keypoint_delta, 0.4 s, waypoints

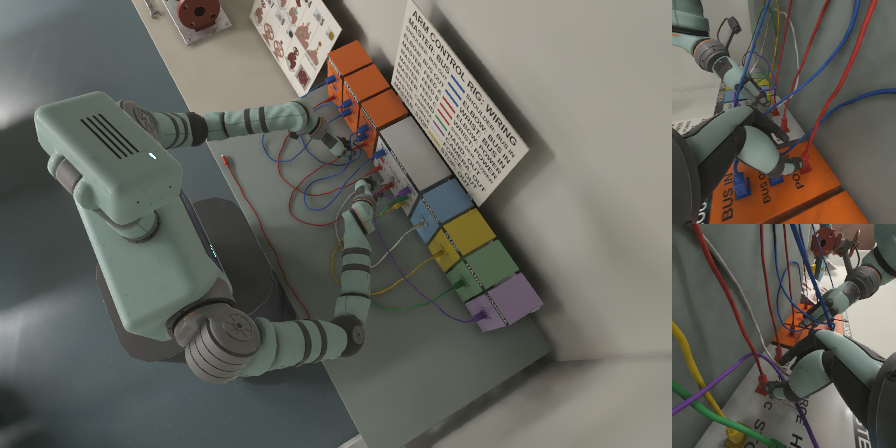R 125 1172 503, 66 66 35, -47 -1 88, 17, tips 13 19 104, 13 61 105, 5 37 66. L 48 1170 634, 61 71 36, -50 0 86, 16, tips 13 -19 104, 12 -60 105, 5 -36 64. Base. Camera 2058, 1 95 32, 100 -1 0

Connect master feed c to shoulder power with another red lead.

R433405452500500500500500500t500500500i500499500m500500497 L425406469499501501503501493t500500500i500500500m500500498 B500500500
